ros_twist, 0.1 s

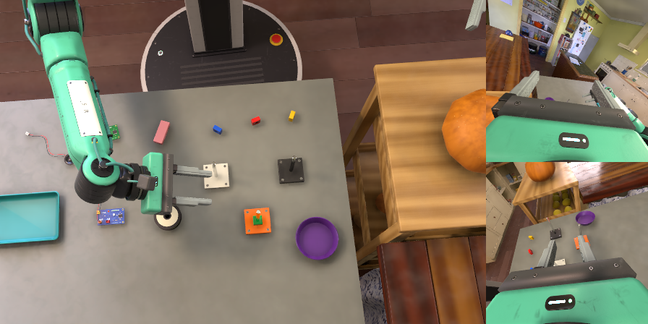R 619 -68 1021, 8 89 -45, 99 -12 -6, 44. L 451 341 1318, 89 -46 -7, -43 -87 25, 110. Camera 894 -16 2095, -28 3 -96, 12 99 -1

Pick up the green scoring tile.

right_twist: {linear: {x: 0.079, y: 0.112, z: -0.186}, angular: {x: -0.31, y: -0.14, z: 0.25}}
right_gripper: {position: 0.044}
left_twist: {linear: {x: 0.000, y: 0.000, z: 0.000}, angular: {x: 0.00, y: 0.00, z: 0.00}}
left_gripper: {position: 0.110}
